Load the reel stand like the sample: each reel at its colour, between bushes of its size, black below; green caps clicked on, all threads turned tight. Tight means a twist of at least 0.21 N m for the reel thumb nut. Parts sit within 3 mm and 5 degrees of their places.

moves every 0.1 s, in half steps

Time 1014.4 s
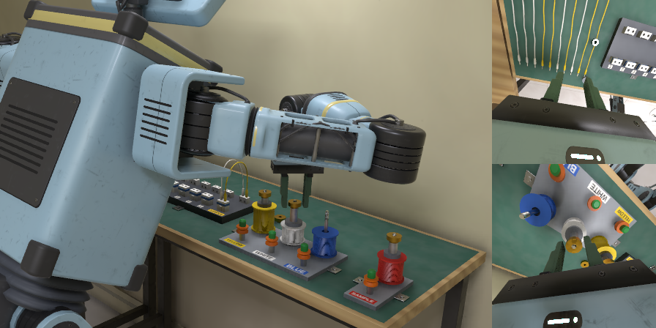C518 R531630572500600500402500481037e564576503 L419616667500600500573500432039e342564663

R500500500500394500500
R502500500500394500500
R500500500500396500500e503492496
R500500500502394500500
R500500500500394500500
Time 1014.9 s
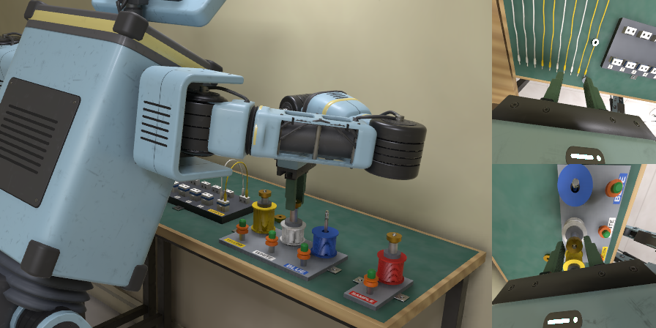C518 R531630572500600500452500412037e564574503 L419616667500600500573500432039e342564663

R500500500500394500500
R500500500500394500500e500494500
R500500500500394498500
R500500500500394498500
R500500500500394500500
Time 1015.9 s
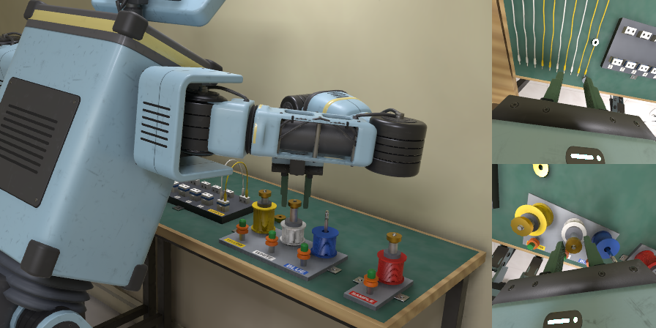C518 R531630572500600500600500497037e564573503 L419616667500600500573500432039e342564663

hold
hold
hold
R500500500500500500463
hold
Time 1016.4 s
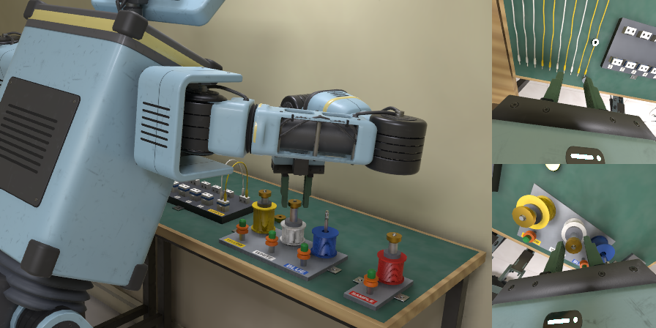C518 R531630572499600500600501507030e564572503 L419616667500600500573500432039e342563663

hold
hold
R500500500500524500500
R500500500500568500500
R500500500500600500500
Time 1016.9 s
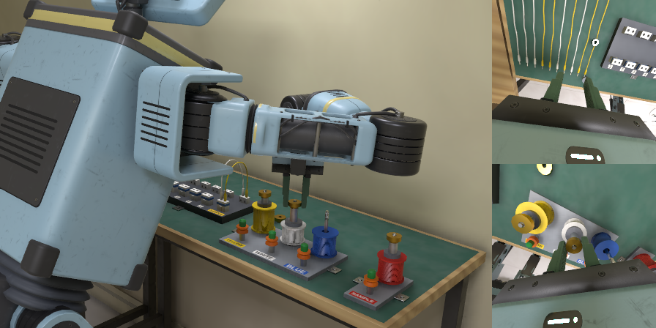C518 R531630572500600500599501485029e564572503 L419616667500600500573500432039e342563663

R500500500500608500500e500502502
R500500500500610500500
R500500500500610500500
R500500500500610500500e500500500
R500500500500610502500
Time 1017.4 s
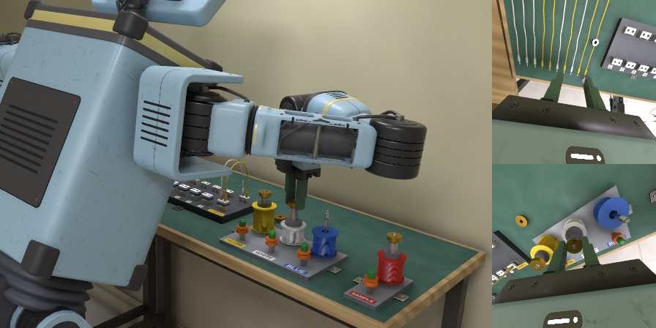C518 R531630572500600500540500408029e564573503 L419616667500600500573500432039e342564663

R500500500500610502500
R500500500500610500500
R500500500500608500500e500500502
R500500502500610500500
R500500502500612502500
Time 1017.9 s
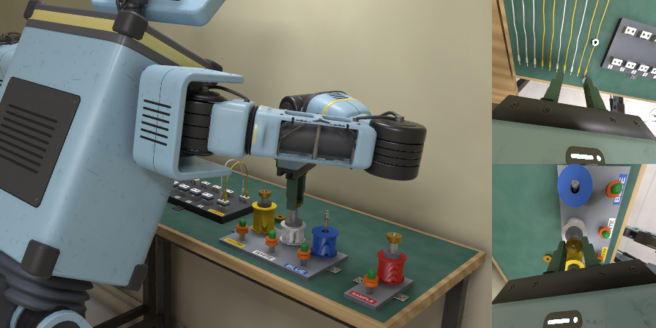C518 R531630572501600500443500418029e564574503 L419616667500600500573500432039e342564663

R500500502500610502500
R500500502500610500500e502500498
R500500502500610500500
R500500502500610500500
R502500500500610500500
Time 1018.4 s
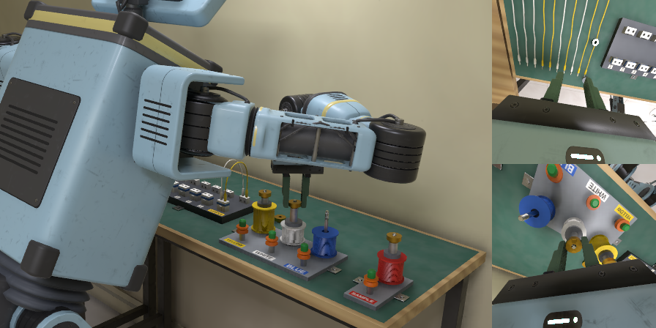C518 R531630572500600500400500505027e564576503 L419616667500600500573500432039e342564663

R500500498500586500500e501498496
R500500500500546500500
R500500500
hold
hold
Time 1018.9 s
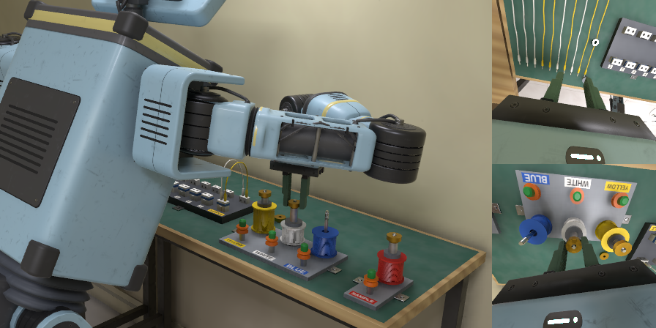C518 R531630572500600500409500542027e564575503 L419616667500600500573500432039e342564663

R500500500500520500500
R500500500500534500500
R500500500500528500500
hold
hold
